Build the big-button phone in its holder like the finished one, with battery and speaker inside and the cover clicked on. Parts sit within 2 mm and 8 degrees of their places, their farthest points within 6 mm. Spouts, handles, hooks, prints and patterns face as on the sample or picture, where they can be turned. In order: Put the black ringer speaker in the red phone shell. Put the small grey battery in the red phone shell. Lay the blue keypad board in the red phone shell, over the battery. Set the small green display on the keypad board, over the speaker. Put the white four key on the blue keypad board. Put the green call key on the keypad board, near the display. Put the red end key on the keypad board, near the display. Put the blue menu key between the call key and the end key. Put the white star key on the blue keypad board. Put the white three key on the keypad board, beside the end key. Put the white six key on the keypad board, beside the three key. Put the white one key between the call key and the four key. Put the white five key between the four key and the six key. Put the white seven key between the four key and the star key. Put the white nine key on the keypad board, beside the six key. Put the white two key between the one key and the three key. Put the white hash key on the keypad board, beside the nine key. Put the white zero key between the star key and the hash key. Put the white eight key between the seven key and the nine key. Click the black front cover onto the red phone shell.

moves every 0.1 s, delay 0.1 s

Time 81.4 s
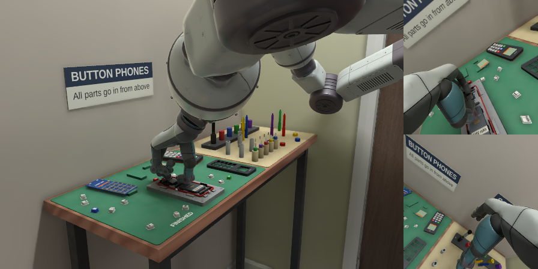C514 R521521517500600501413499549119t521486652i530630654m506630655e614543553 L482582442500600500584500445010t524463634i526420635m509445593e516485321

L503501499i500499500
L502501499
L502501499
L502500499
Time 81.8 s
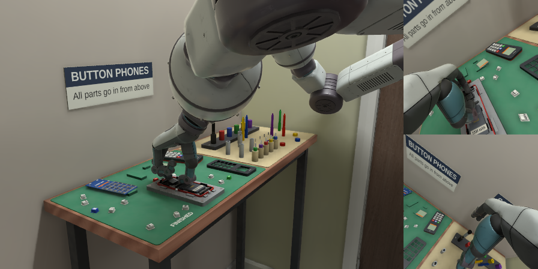C514 R521521517500600501413499549119t521486652i530630654m506630655e614543553 L483582442500600500584500445010t524463634i526419635m509445593e516485321

hold
L500500499i500501500
hold
hold
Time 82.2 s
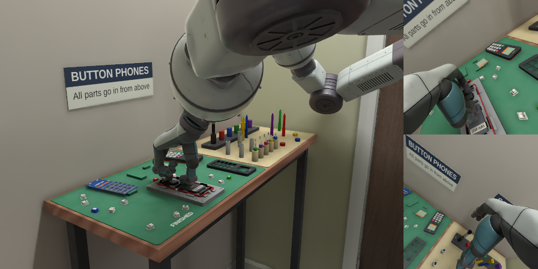C514 R521521517500600501413499549119t521486652i530630654m506630655e614543553 L484582442500600500584500445011t524463634i526419635m509445593e517485321

L500500500
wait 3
L499499500
L498498501
L497497501
L497495502
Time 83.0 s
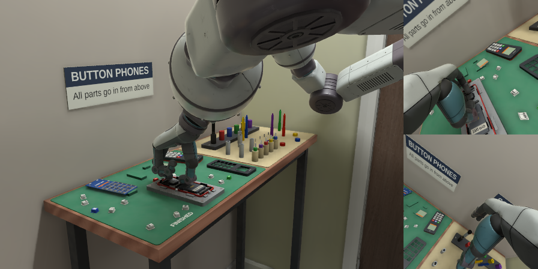C514 R521521517500600501413499549119t521486652i530630654m506630655e614543553 L483582442500600500584500445010t524463634i526420635m509445593e517485321

L497494502
L498496501
L499499500
hold
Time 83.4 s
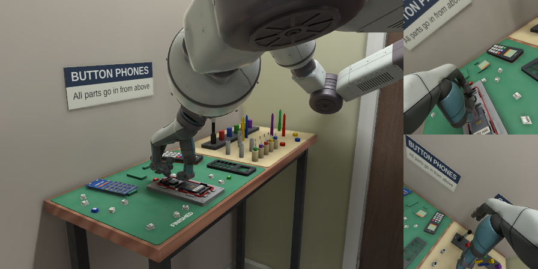C514 R521521517500600501413499549119t521486652i530630654m506630655e614543553 L482580442500600500584500445010t524463634i526420635m509445593e516484321

hold
hold
L496497500500504500500t500504500i500496500
L491495500500510500500t500507500i499493500
L482494500500519500500t500510500i499490500e502488497
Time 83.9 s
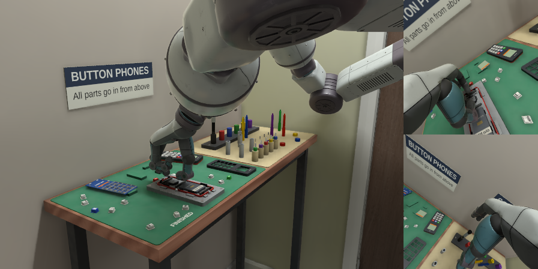C514 R521521517500600501413499549119t521486652i530630654m506630655e614543553 L481579442500600500582500442013t524465633i526418635m509445593e517484321

L476495499500526500500t500510502i499491500e501482499
L475494500501527500500t500506500e499478504
L478496500501523500500e497479508
L480497500500521500500e496484510
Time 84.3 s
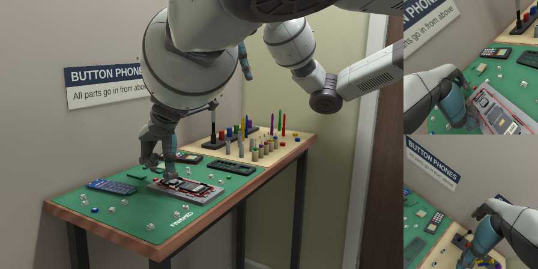C514 R521521517500600501413499549119t521486652i530630654m506630655e614543553 L473578442500600500558500419029t524476634i525408635m509445593e517478320

L481498500500520500500e496496509
L481497500500520500500e497514504
L481500500500520499500e497526503
L482501500500521499500e497534503
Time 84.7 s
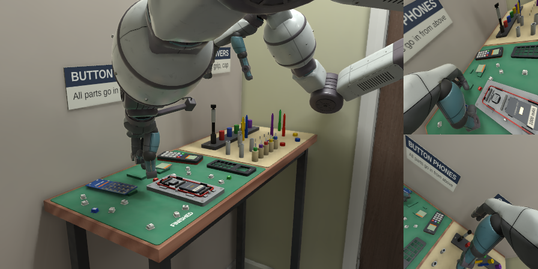C514 R521521517500600501413499549119t521486652i530630654m506630655e614543553 L465577442500600499534499406029t524476634i525407635m509445593e515476324

L480498501501522500500e497534506
L479501500500525500500e495540513
L473500500500529500500e493543523
L472504500500531500500e489541535
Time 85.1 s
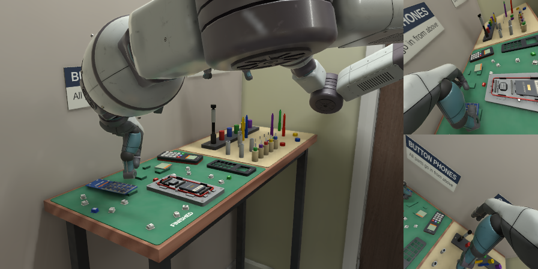C514 R521521517500600501413499549119t521486652i530630654m506630655e614543553 L456576442500600499502499400029t524476634i525407635m509445593e514490326

L472505500500530500500
L477505501500526500500
L484505501499519500500
L491505501499512500500
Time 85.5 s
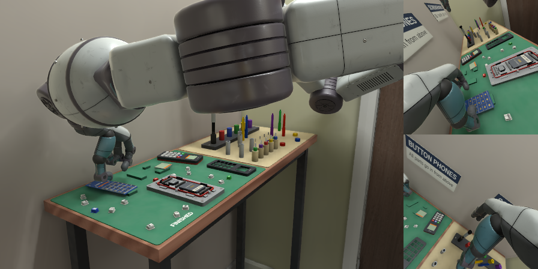C514 R521521517500600501413499549119t521486652i530630654m506630655e614543553 L446578442501600501464501407029t524476634i525407635m509445593e510502341

L496503500
hold
hold
hold
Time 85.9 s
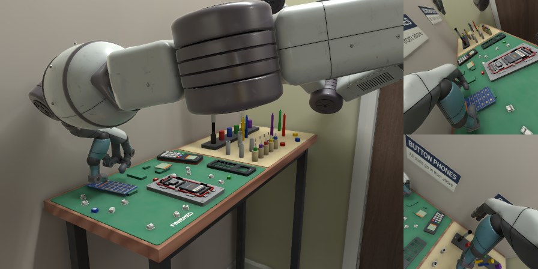C514 R521521517500600501413499549119t521486652i530630654m506630655e614543553 L444579442501600500457500410029t524476634i525407635m509445593e508504347

hold
L498504500
L497507499
L497510499
L497510499499500501500
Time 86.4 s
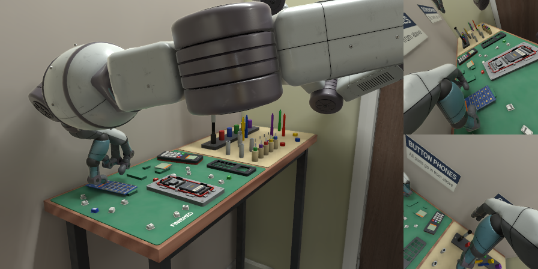C514 R521521517500600501413499549119t521486652i530630654m506630655e614543553 L444580442500600500457500410029t524476634i525407635m509445593e508505348

L497509499
L499507499
L500505500
L500504500
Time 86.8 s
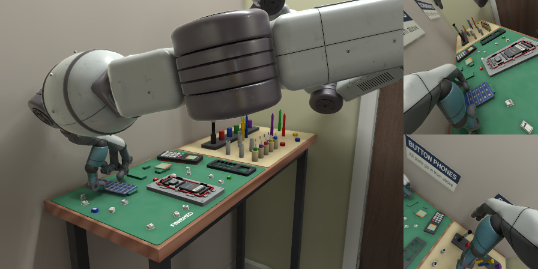C514 R521521517500600501413499549119t521486652i530630654m506630655e614543553 L443584442500600499457499410029t524476634i525407635m509445593e508506349

hold
L500501500
Lt500499500i500502500
Lt500496500i500505500
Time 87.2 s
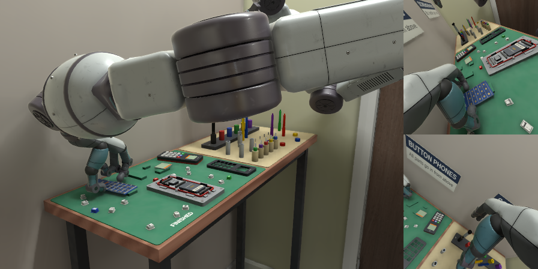C514 R521521517500600501413499549119t521486652i530630654m506630655e614543553 L443585442500600499457499410029t524476634i525407635m509445593e508507349

hold
Lt500495500i501505500
Lt500499499i500502499
Lt500497498i501504498m500500496
L500501500
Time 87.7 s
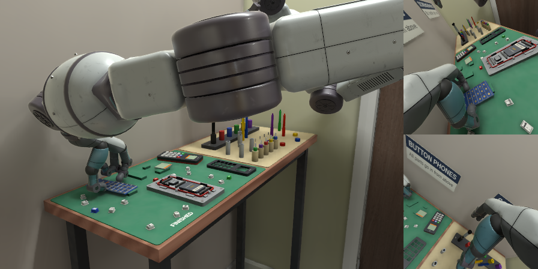C514 R521521517500600501413499549119t521486652i530630654m506630655e614543553 L443585442500600499457499410026t524474634i525411636m509445593e508507349

Lt500496499m500500496
Lm500500496
hold
Li500505499m500500496
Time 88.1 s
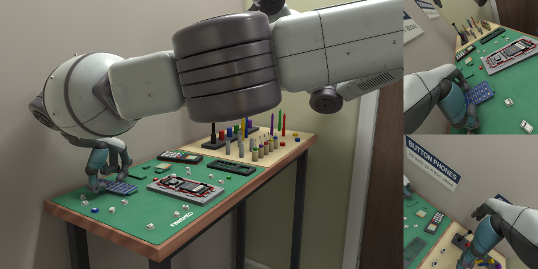C514 R521521517500600501413499549119t521486652i530630654m506630655e614543553 L443585442500600499457499410026t524474634i525410635m509445587e508507349

hold
L500499500m500500496
L500498500
L500495500
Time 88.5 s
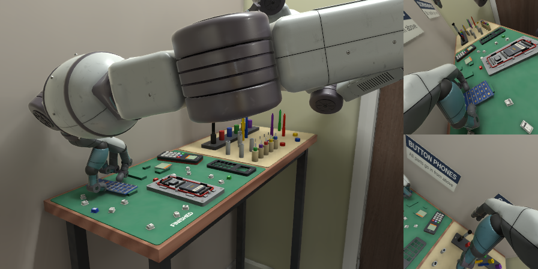C514 R521521517500600501413499549119t521486652i530630654m506630655e614543553 L443585442500600499457499410026t524474634i525410636m509445583e508507349

L500492500
L503489500e500492495
L509487499500501500500e501491490
L520487498500502500500e503491482
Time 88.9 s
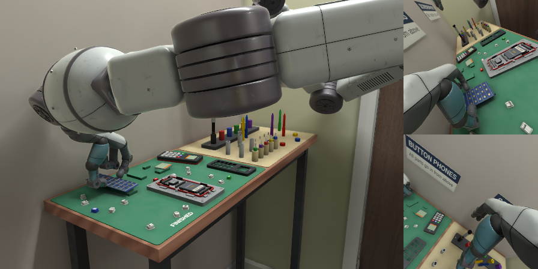C514 R521521517500600501413499549119t521486652i530630654m506630655e614543553 L444582442500600499457499410026t524474634i525410636m509445582e508505348

L533489497500503500500e506494474
L545491496501504499500e509493467
L551493496501504499500e511494466
L554496495500504499500e512495467
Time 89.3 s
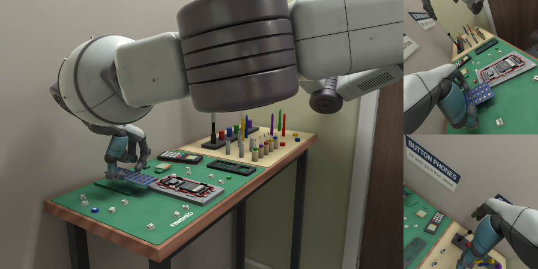C514 R521521517500600501413499549119t521486652i530630654m506630655e614543553 L458577441499600499453499412026t524474634i525410636m509445582e510502339

L555498496500505499500e512497470
L552502496500505499500e511498474
L545503497501504499500e509499480
L534505497500503499500
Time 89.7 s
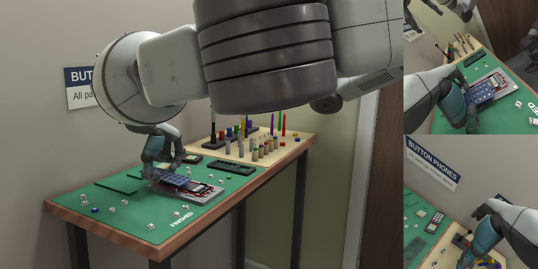C514 R521521517500600501413499549119t521486652i530630654m506630655e614543553 L479577439499600499448498415026t524474634i525410636m509445582e515500326

L523507498
L512506499500501499500
L505503500
L501501500
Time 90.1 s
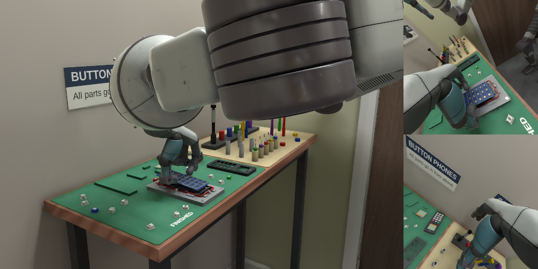C514 R521521517500600501413499549119t521486652i530630654m506630655e614543553 L488579438499600499446499416026t524474634i525410636m509445582e517500322

hold
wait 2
L502502500498500497500
L503505501496500495500
L503507501496500495500
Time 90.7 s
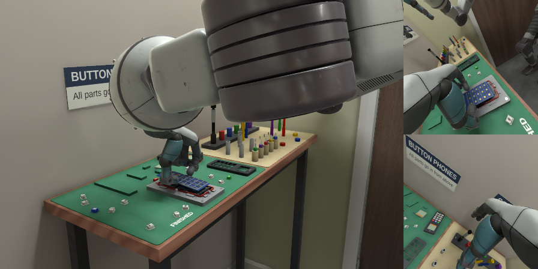C514 R521521517500600501413499549119t521486652i530630654m506630655e614543553 L488579438501600498446499416026t524474634i525410636m509445582e517501322

L501506500
L501504500499500499500
L501503500
hold
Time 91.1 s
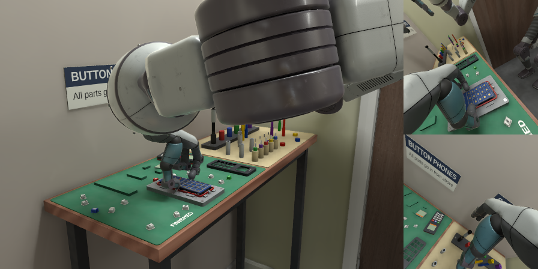C514 R521521517500600501413499549119t521486652i530630654m506630655e614543553 L489582438506600495446499416026t524474634i525410636m509445582e516502325

Lt500497499i500504499m500500499
Lt500499500i500501500m500500499
Lt500501500i500499500m500500501
Lm500500501
Lt500502500i500498500
Lt500502500i500497500m500501505
Lm500500507
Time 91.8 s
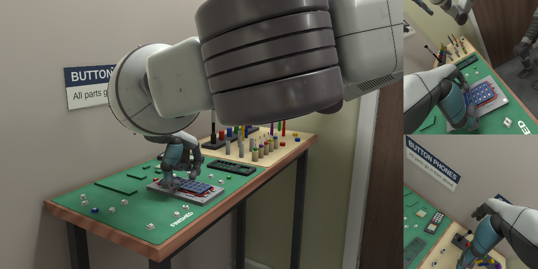C514 R521521517500600501413499549119t521486652i530630654m506630655e614543553 L489582438506600494445498416027t524475634i525409636m509445582e516502325

Li500499499m500500508
Lm500500506
hold
hold
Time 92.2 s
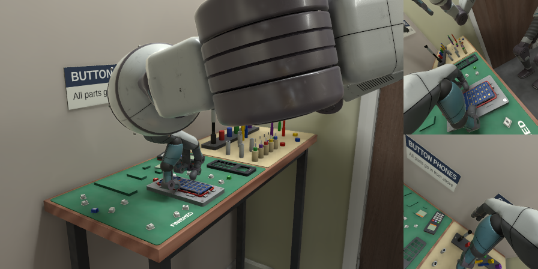C514 R521521517500600501413499549119t521486652i530630654m506630655e614543553 L489582438506600494445498416029t524477634i525407635m509446591e516502325

L500498500
L500496500
L500493500
L499491500t500498499i500502500m500500501
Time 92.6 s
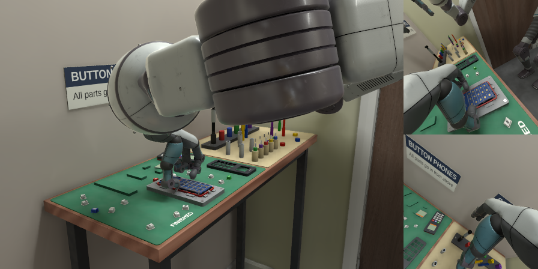C514 R521521517500600501413499549119t521486652i530630654m506630655e614543553 L489581438506600494445498416029t524477634i525407635m509446592e516502325

L498491503500496500500t500499500i500501500
L497493507500490500500t500498500i500502500m500500499e501493496
L494494513500480501500m500499500e502492494
L491494519501472502500e503493492
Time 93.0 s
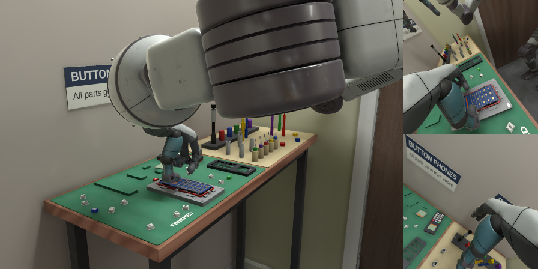C514 R521521517500600501413499549119t521486652i530630654m506630655e614543553 L488578440506600495453498412027t524475633i525409635m509446592e516500324

L490495523501466502500t500497499i500503499m500500499e502493494
L490496524501464502500t500499500i500500501m500500501e501490495
L490497523501465502500t500498500i500502500m500500499e499488499
L491498522501468502500t500500501i500500501m500500501
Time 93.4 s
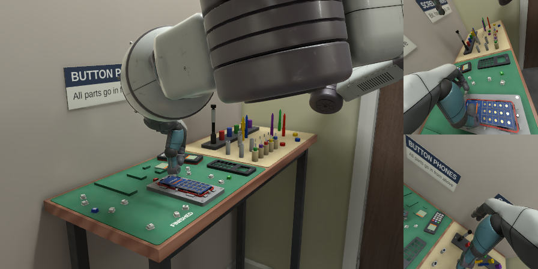C514 R521521517500600501413499549119t521486652i530630654m506630655e614543553 L484576449506600497498498400025t524473633i525410635m509446593e516497323

L492499522501470502500t500499500i500502500e497502507
L491500522501469503500i500501500e498518509
L491502522501468503500i500500499e500534510
L490502523500466503500i500499500e497535519
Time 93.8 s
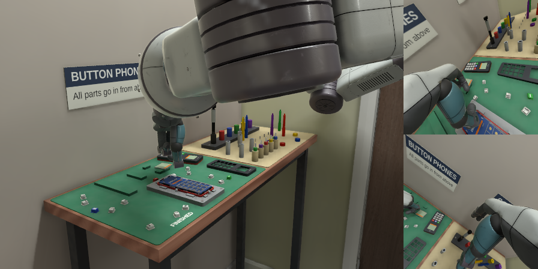C514 R521521517500600501413499549119t521486652i530630654m506630655e614543553 L481576458504600500540498409023t524472633i525412635m509446593e515497325

L489502525499463503500
L489503526499464503500
L491504524499467503500
L493505518499474502500
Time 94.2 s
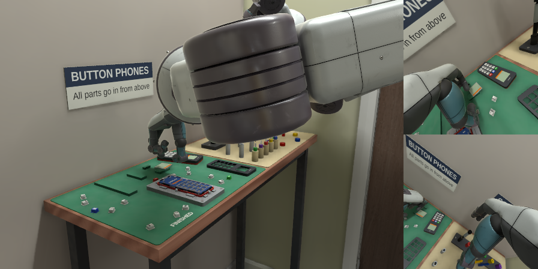C514 R521521517500600501413499549119t521486652i530630654m506630655e614543553 L476577468502600501578499438023t524472633i525411635m509446593e513509336

L495506512499483502500
L497505506500491501500
L499503502500496501500
hold
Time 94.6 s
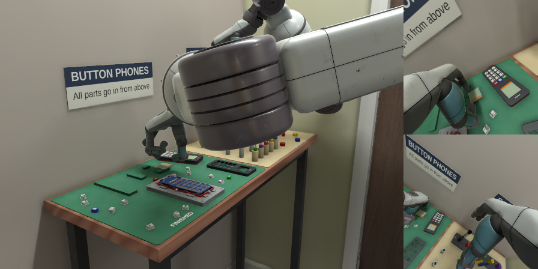C514 R521521517500600501413499549119t521486652i530630654m506630655e614543553 L474579472501600501590500456023t524472633i525411635m509446593e511513346

hold
hold
hold
L497504504
L494507507e498500509
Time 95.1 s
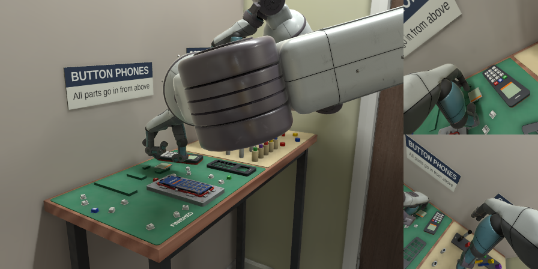C514 R521521517500600501413499549119t521486652i530630654m506630655e614543553 L474579472500600500590500457023t524472633i525411635m509446593e511514346

L493510509
L494510507
L497510505
L498507502
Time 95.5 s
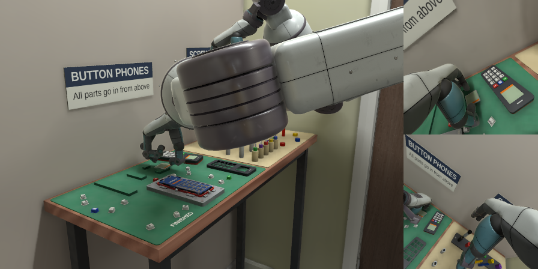C514 R521521517500600501413499549119t521486652i530630654m506630655e614543553 L472583475500600500590500457023t524472633i525411635m509446593e510514349

L499505501
L499504500
L500502500
hold
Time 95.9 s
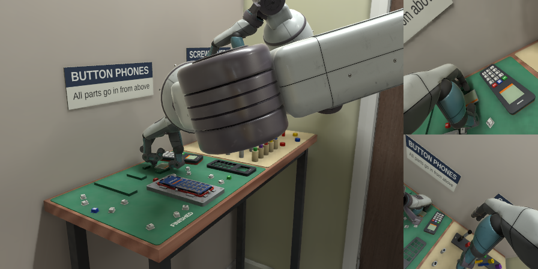C514 R521521517500600501413499549119t521486652i530630654m506630655e614543553 L471585476500600500590500457023t524472633i525411635m509446593e510516350

Lt500498500i500502500
Lt500495500i501505500
hold
Li501505500
Li500505500
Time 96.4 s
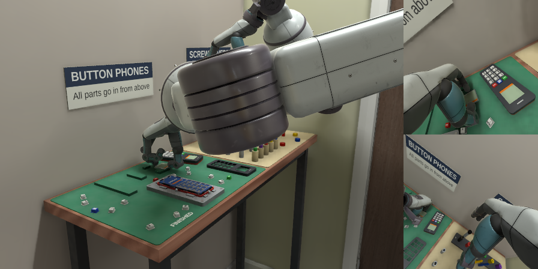C514 R521521517500600501413499549119t521486652i530630654m506630655e614543553 L472585476500600500590500457017t524468633i526415635m509446593e510516350

Lt500501500i500502500
Lt500501499i500501499m500500499
Lt500499499i500502499m500501496
Li500502499
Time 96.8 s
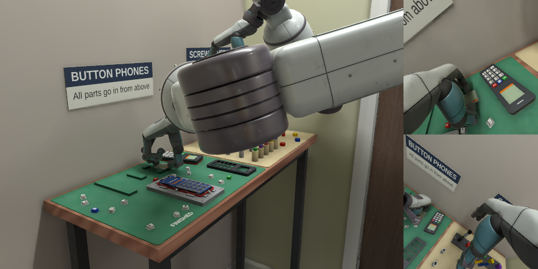C514 R521521517500600501413499549119t521486652i530630654m506630655e614543553 L471585476500600500590500457016t524469633i526418635m509446593e510516350

Lt500496499i500503499m500500496
Lm500500496
Li500504499m500500496
Li501504499m500500496
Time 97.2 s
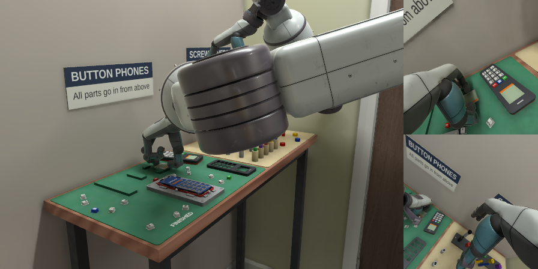C514 R521521517500600501413499549119t521486652i530630654m506630655e614543553 L472585476500600500590500457016t524468633i526417635m509446587e510516350

Lm500500496
L500499500
L500497500m500499498
L500494500
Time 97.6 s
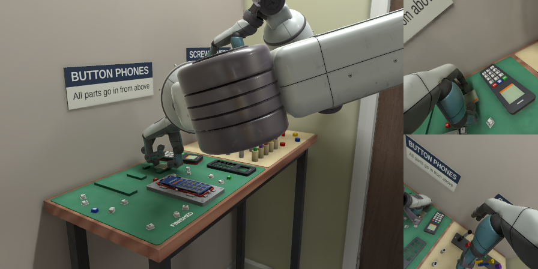C514 R521521517500600501413499549119t521486652i530630654m506630655e614543553 L472585476500600500590500457015t524468633i526417636m509446583e510516350

L500492500
L501490497
L503488492499501500500
L506488481499502500500
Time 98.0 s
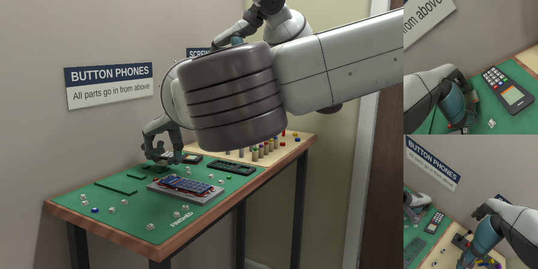C514 R521521517500600501413499549119t521486652i530630654m506630655e614543553 L472582476500600500590500457016t524468633i526417636m509445582e510515350

L509489468500504500500e506487467
L512492456500504500500
L514494450500505500500
L514498452500505499500
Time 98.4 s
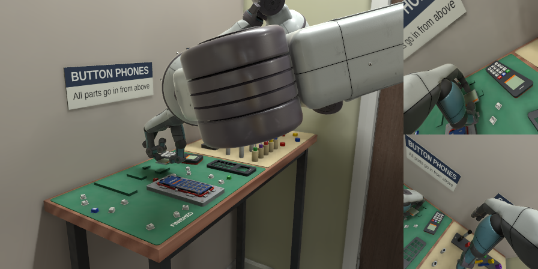C514 R521521517500600501413499549119t521486652i530630654m506630655e614543553 L475577464499600500588501453016t524468633i526417636m509445582e513511337

L512501458500505499500
L509504468
L506506479500502499500
L503505489
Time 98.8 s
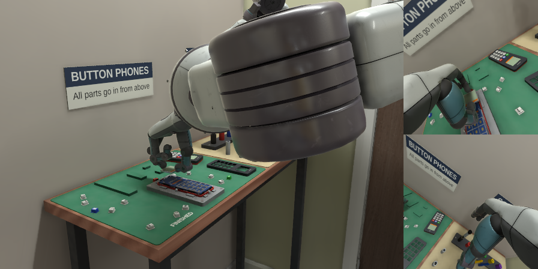C514 R521521517500600501413499549119t521486652i530630654m506630655e614543553 L480577447499600500585501447016t524468633i526417636m509445582e520508320

L501503495
hold
hold
hold
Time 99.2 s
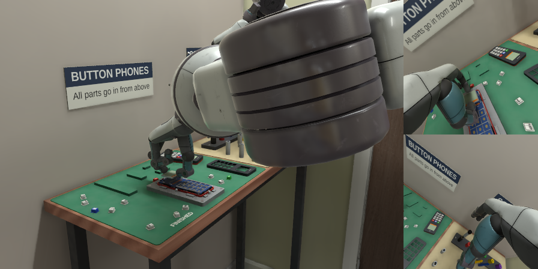C514 R521521517500600501413499549119t521486652i530630654m506630655e614543553 L481578444500600500585500447016t524468633i526417636m509445582e521508317

hold
L501503498
L501505497e501498498
L501506496
L500505498
L501506499
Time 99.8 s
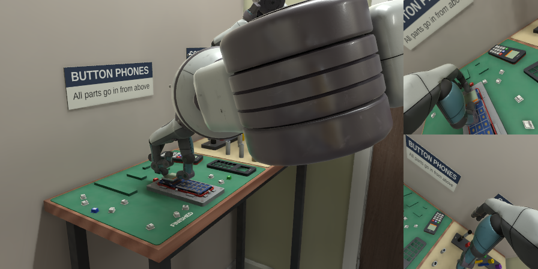C514 R521521517500600501413499549119t521486652i530630654m506630655e614543553 L481580443500600500585500447016t524468633i526417636m509445582e522507316

L500504500
hold
Lt500498499m500500499
Lt500499500i500501500m500500499
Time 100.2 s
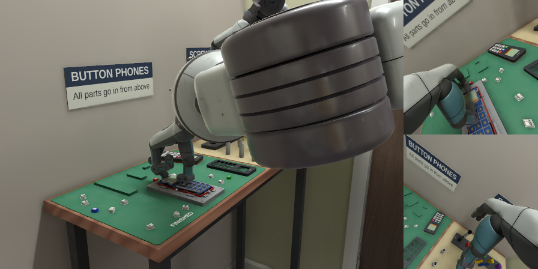C514 R521521517500600501413499549119t521486652i530630654m506630655e614543553 L481582443500600500585500447016t524468633i526417636m509445582e522508316

Lt500501500i500499500m500500501
Lm500500501
Lt500502500i500498500
Li499497500m500501505
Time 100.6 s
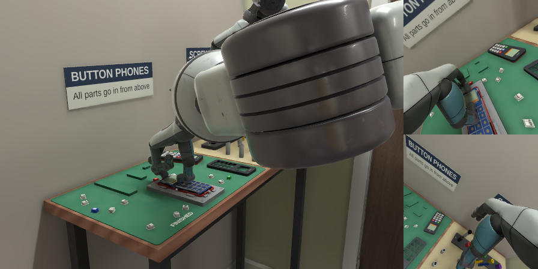C514 R521521517500600501413499549119t521486652i530630654m506630655e614543553 L481581443500600500585500447017t524468633i526417636m509445582e522508316

Lm500500507
Lm500500508
Lm500500506
hold
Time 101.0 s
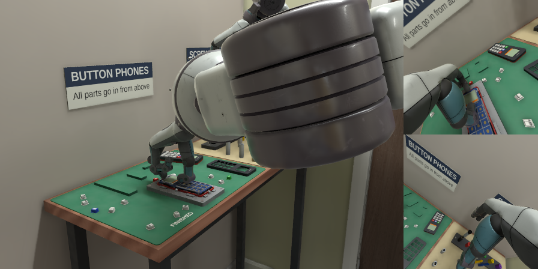C514 R521521517500600501413499549119t521486652i530630654m506630655e614543553 L481581443500600500585500447019t524470633i525414636m509446589e522508316

Lm500500502
hold
L500499500
L500497500
L500494500
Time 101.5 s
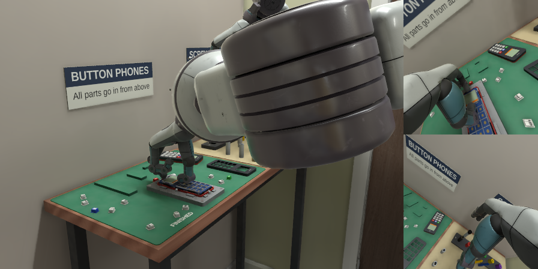C514 R521521517500600501413499549119t521486652i530630654m506630655e614543553 L481581443500600500585500447020t524470633i525414636m509446593e522508316

L500492500
L502492501500502500500t500496500i501504500
L504494502500506500500t500493500i501508500
L507495505500514500500t500490500i501510500
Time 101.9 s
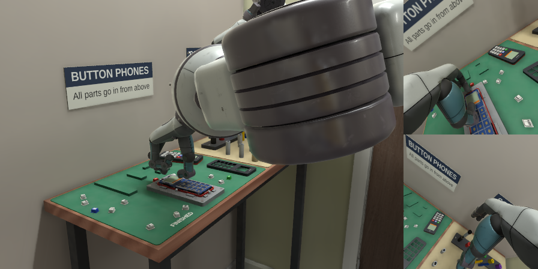C514 R521521517500600501413499549119t521486652i530630654m506630655e614543553 L482578443500600500584500445016t524468633i526416636m509446593e522507316

L512496509500523500500t500492500i501506500
L516497512500532500500t500501500i500501499e500490496
L519498515500537500500t500504499i500503499m500500498e497489501
L519499515500538500500t500505500i500502500m500500501e495490505
